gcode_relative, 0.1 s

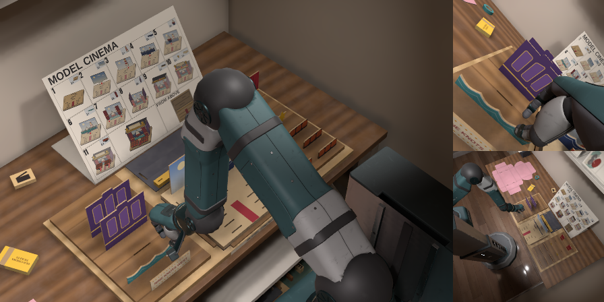R 57 -492 79, -7 -8 -99, 7 -100 7, 6, tips 15 32 124, 15 62 125, 6 44 74. Base. Camera 591 315 1380, -45 -51 -73, -75 66 0

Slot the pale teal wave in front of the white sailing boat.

G91 G1 X0.2 Y0.0 Z-6.4
